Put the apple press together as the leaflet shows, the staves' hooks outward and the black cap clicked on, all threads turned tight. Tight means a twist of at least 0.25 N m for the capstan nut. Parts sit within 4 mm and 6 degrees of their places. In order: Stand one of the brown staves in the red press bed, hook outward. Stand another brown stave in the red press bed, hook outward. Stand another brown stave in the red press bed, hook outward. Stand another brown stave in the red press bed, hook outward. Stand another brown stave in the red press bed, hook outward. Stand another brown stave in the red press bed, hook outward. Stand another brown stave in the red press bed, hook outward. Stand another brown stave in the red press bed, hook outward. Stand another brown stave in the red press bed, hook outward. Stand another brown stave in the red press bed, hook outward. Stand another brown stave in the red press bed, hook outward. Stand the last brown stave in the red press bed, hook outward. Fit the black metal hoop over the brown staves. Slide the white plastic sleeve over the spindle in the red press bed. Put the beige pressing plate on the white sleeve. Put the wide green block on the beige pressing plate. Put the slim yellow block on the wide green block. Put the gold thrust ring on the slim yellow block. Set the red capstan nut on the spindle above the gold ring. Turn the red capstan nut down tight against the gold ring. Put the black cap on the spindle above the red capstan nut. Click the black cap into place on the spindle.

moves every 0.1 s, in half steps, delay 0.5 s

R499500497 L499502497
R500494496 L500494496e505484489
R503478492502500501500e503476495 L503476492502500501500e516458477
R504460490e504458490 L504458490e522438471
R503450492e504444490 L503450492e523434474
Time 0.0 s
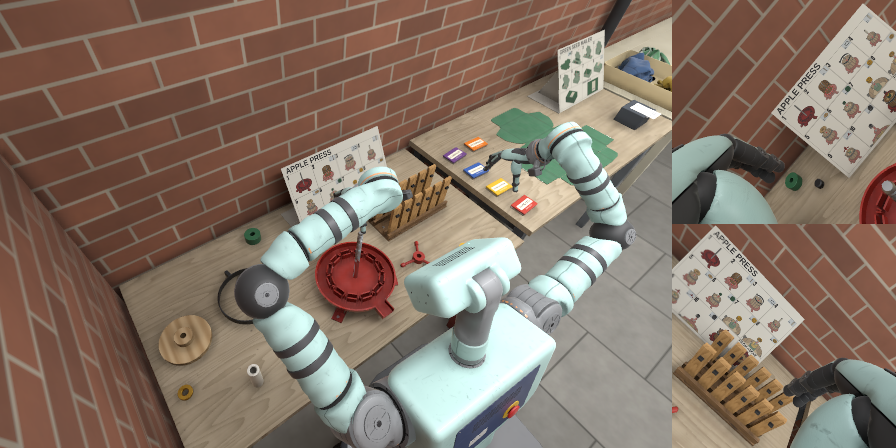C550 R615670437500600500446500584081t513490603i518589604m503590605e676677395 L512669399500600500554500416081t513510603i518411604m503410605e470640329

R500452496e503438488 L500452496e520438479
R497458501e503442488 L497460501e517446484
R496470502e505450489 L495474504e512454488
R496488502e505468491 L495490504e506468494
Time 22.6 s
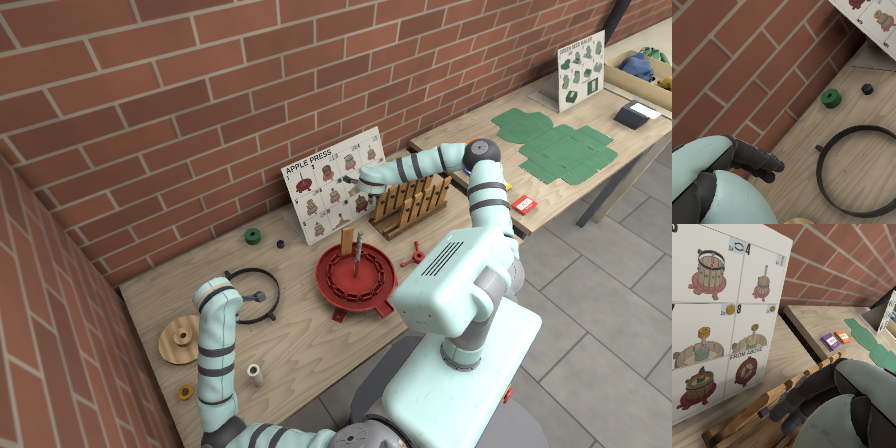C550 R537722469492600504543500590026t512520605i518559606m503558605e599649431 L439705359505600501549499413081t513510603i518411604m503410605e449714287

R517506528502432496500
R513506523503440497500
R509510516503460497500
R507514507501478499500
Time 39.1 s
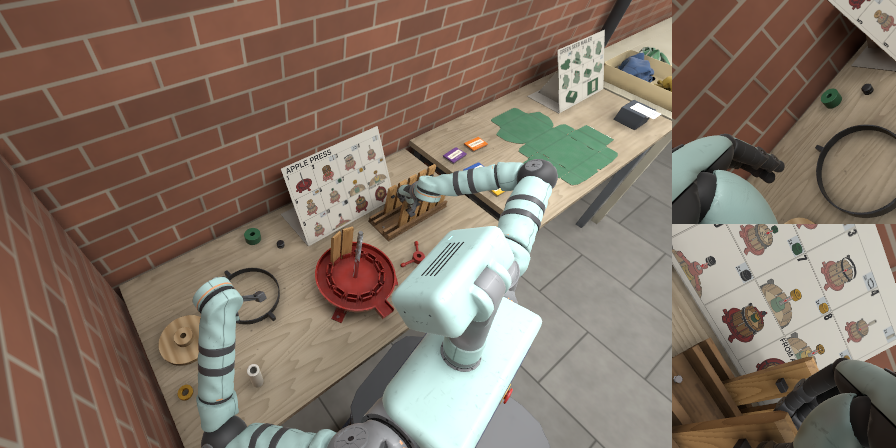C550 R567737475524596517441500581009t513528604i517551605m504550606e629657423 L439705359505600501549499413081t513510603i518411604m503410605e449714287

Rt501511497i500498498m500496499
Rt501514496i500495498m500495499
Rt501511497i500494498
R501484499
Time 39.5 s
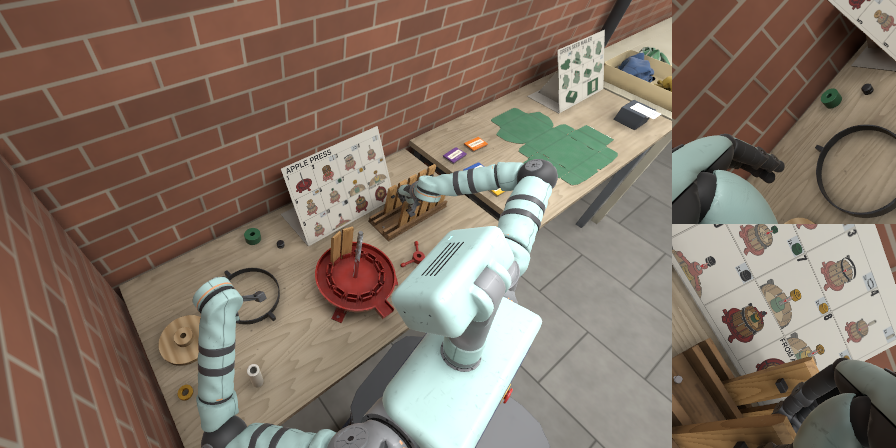C550 R567737475524596517441500581010t513526605i518547606m504549605e629657423 L439705359505600501549499413081t513510603i518411604m503410605e449714287

R501460499i499493497
R492450494500504500500
R479450489500512500500
R453454480500522500500
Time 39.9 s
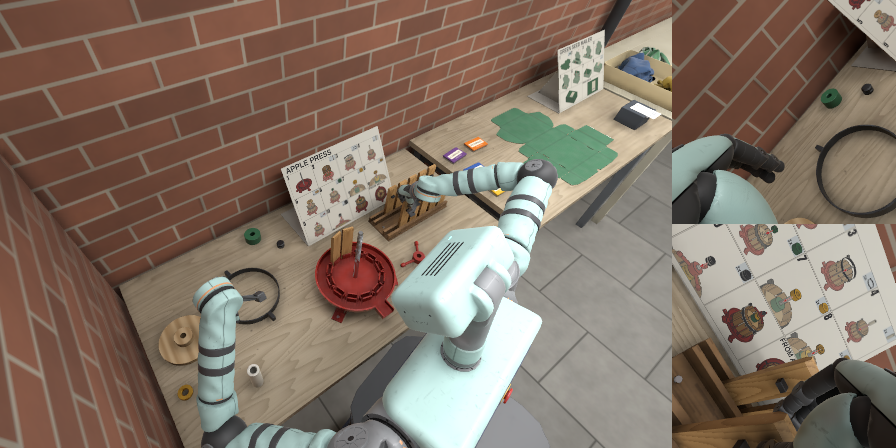C550 R567737475524596517441500581007t513529604i518548605m503548605e629657423 L439705360505600501549499413081t513510603i518411604m503410605e449714287

R424456472500534500500
R405456467501544499500
R397458463501550499500e377484543
R396464462500554500500e359476532
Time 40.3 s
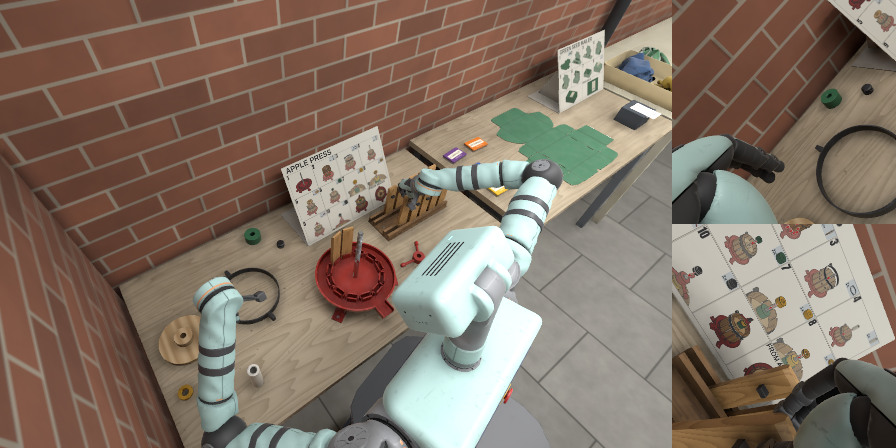C550 R565727474524596516445500583007t513529604i517548605m503548605e630655422 L439705359505600501549499413081t513510603i518411604m503410605e449714287

R396466462500556500500e353480519
R394470460500558500500
R393474459501560499500
R396476453501562499500
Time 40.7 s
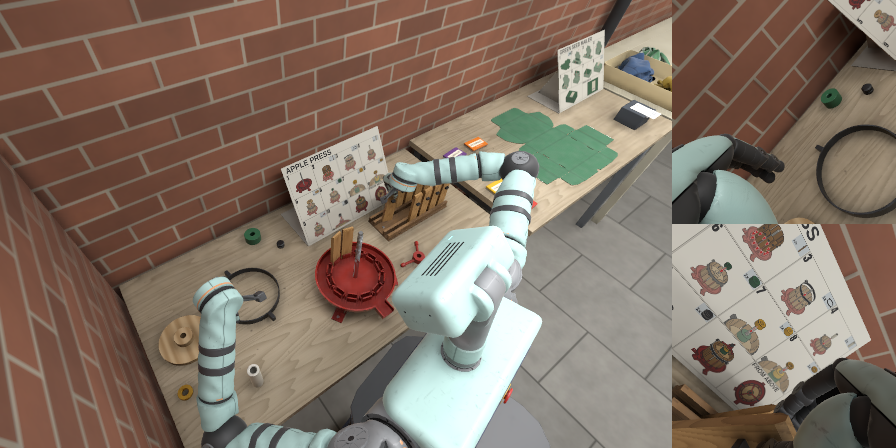C550 R546718468528596508473500596007t513529604i517548605m503548605e611654430 L439705360505600501549499413081t513510603i518411604m503410605e449714287

R401478447500566500500
R407480436500568500500
R418482426503570500500
R429484418503570500500t500510496i500495498m500495497e385504417
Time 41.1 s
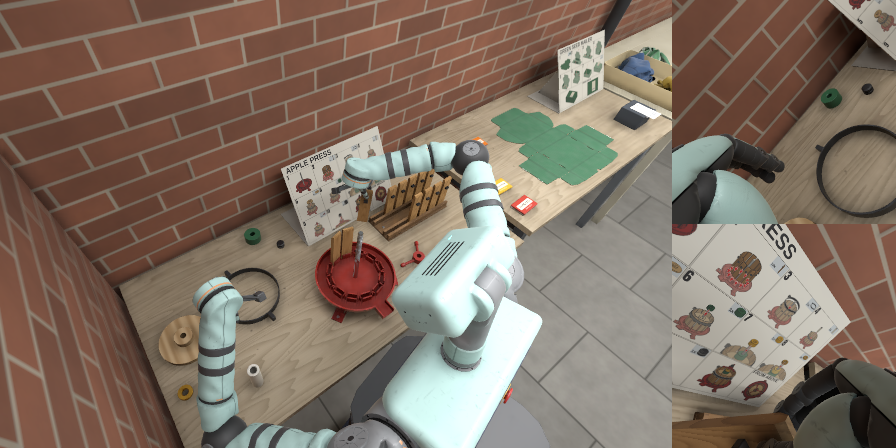C550 R523711459529595495517500599007t513529604i517548605m503548605e578650431 L439705359505600501549499413081t513510603i518411604m503410605e449714287

R441486410500570500500
R452490414501568501500
R467498422501564501500
R489510437499558501500
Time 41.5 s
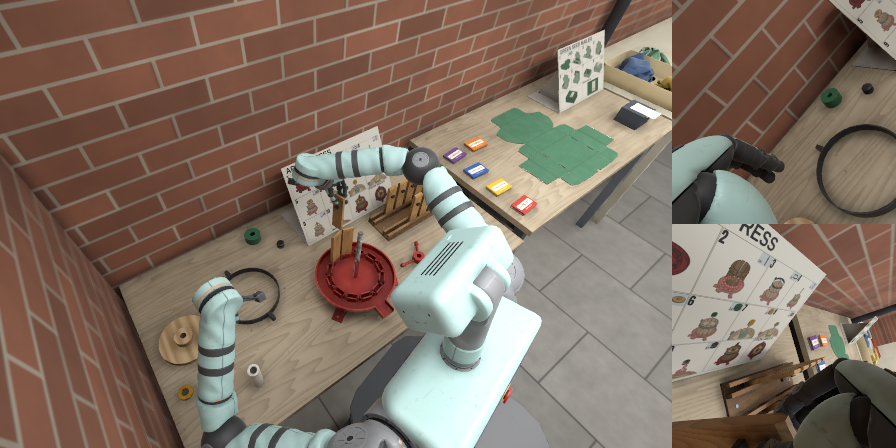C550 R501706445524595481564499577007t513529604i517548605m503548605e548650419 L439705359505600501549499413081t513510603i518411604m503410605e449714287

R508520452499552501500e505498509
R527528467499544499500e529496536
R541532480499538499500e547500555
R549538488499532501500e557510567
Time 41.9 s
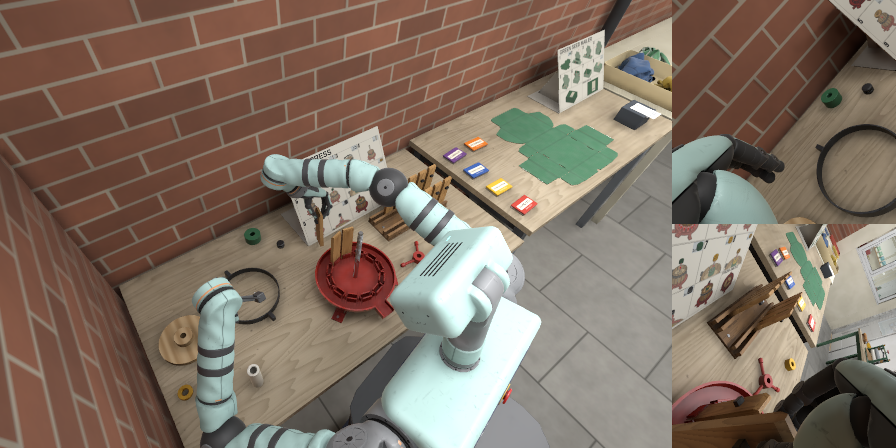C550 R490704427511596473594499535007t513529604i518548605m503547605e531653404 L439705359505600501549499413081t513510603i518411604m503410605e449714287

R551540491499530501500
R540540494499522501500
R521538497499512501500
R509526498
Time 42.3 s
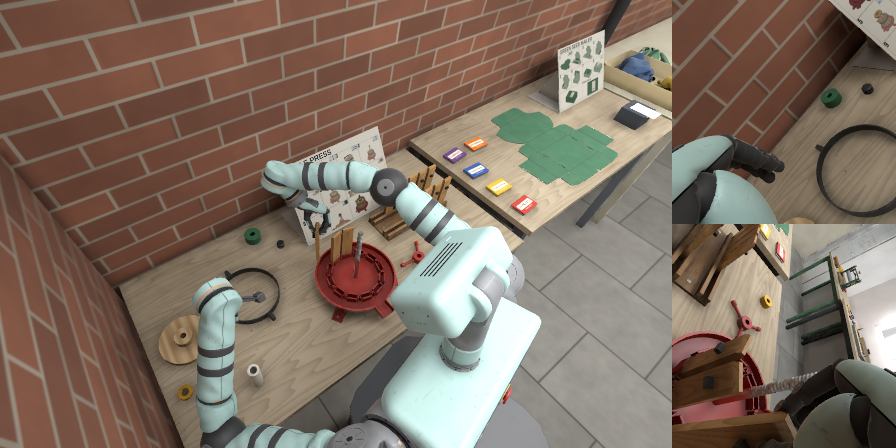C550 R493709418502596471600498501007t513529604i518548605m503547605e537652410 L439705359505600501549499413081t513510603i518411604m503410605e449714287

R503512497t499510497i500494498m501496498
R501502499
hold
hold
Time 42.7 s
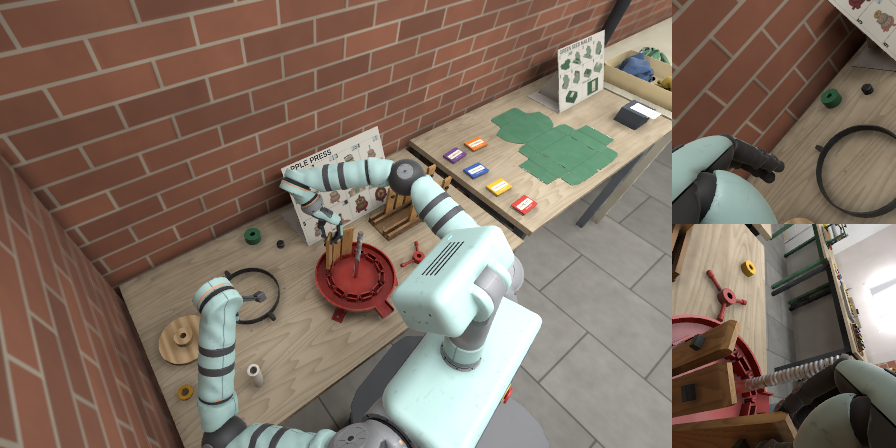C550 R500717417496595470599499484007t513529604i518548605m503547605e547658421 L439705359505600501549499413081t513510603i518411604m503410605e449714287

hold
hold
R503502500
hold
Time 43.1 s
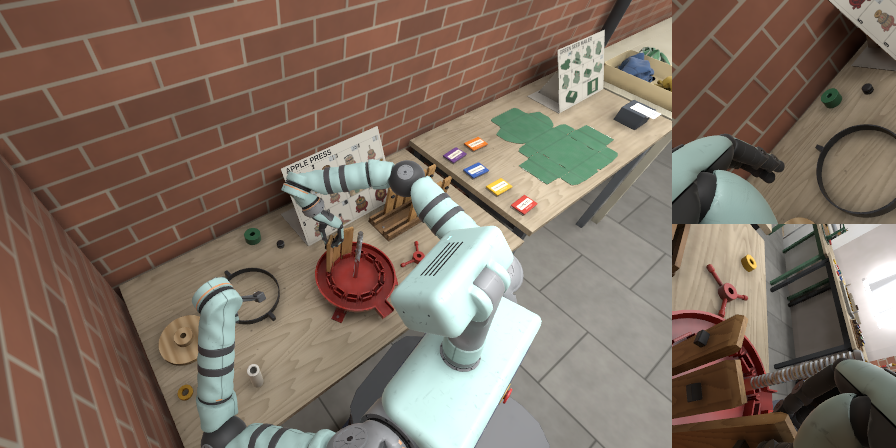C550 R500718417496595470599499484007t513528604i518548605m504547605e547658421 L439705359505600501549499413081t513510603i518411604m503410605e449714287

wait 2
R503504500500498500500
R503508500500494500500
R504510499499494501500
R504512499
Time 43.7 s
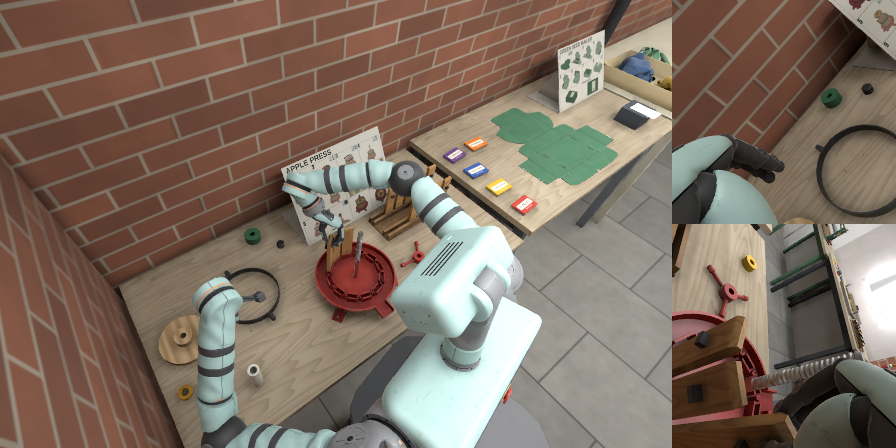C550 R500719417496595470599499484007t513528604i518548605m504547605e547658421 L439705359505600501549499413081t513510603i518411604m503410605e449714287

R503512500
R501512499
R503512497
R503512497
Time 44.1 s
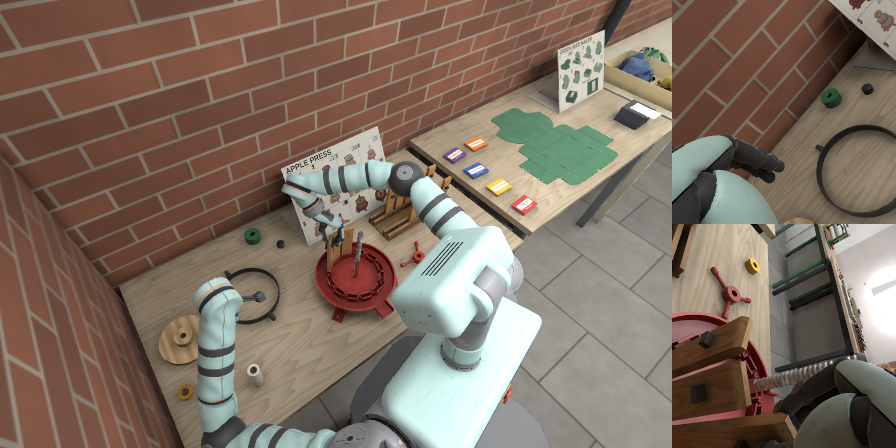C550 R500720417496595469599500487007t513528604i518548605m504547605e547659421 L439705359505600501549499413081t513510603i518411604m503410605e449714287

R501510499
R501510499t501510498m500495498
R503512500
R503512500
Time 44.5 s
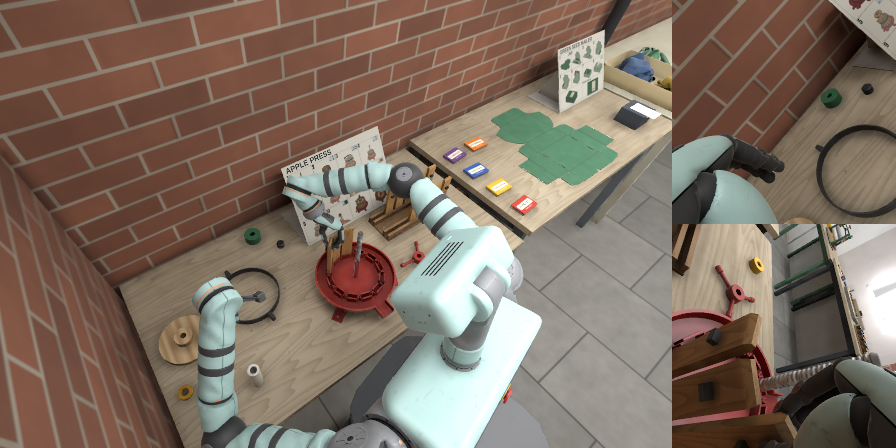C550 R501722417496595469599500487007t513528604i518548605m504547605e547661421 L439705359505600501549499413081t513510603i518411604m503410605e449714287

R501512499
R503512497
R503508497
hold
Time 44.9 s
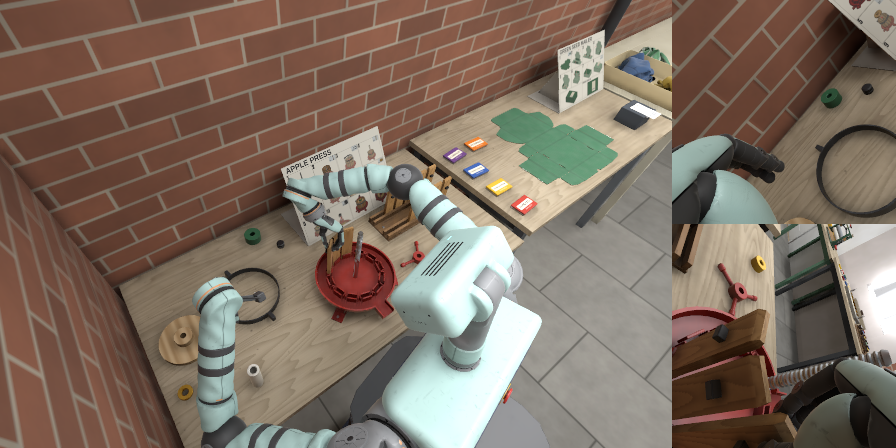C550 R500725418496595469599500487007t513528605i518548605m504548605e547662422 L439705359505600501549499413081t513510603i518411604m503410605e449714287

hold
R501502499
hold
hold
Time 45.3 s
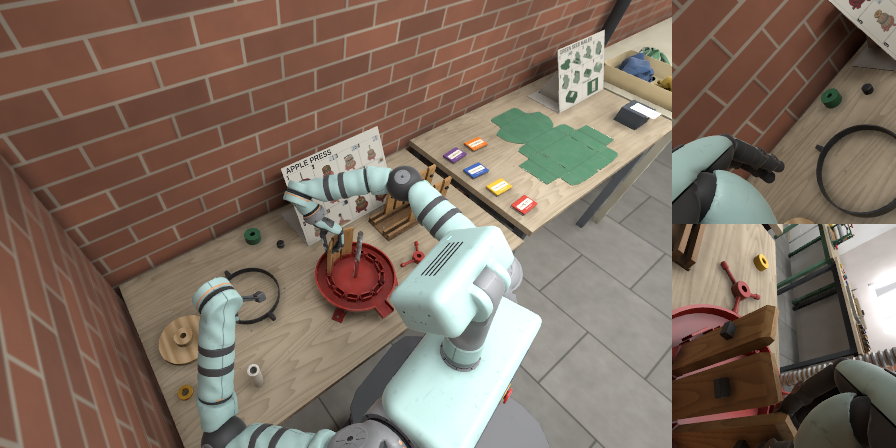C550 R501726417496595469599500487007t513529605i518548605m503547605e546663422 L439705359505600501549499413081t513510603i518411604m503410605e449714287

hold
hold
Rt500506498i500497499m500497498
Rt500501500i500499500m500499500
Rt500499500i500501500m500501500
Rt500499500i500502500m500502500
Rt500498500i500503500m500503500
Rt500498500i500503500m500503500
Rt500493499i500508500m500508500
Rt500495499
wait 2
Rm500501500
